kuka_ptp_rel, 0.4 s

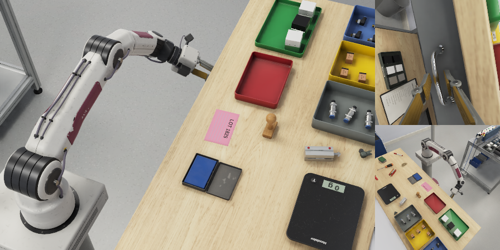R joints 1 75 58 105 -62 42, 731 -244 53, 18 -85 -49, 0 -50 87, 30. Camera -525 -730 1534, 55 28 -79, 40 -92 -5

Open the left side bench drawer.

GRIP(1.8)
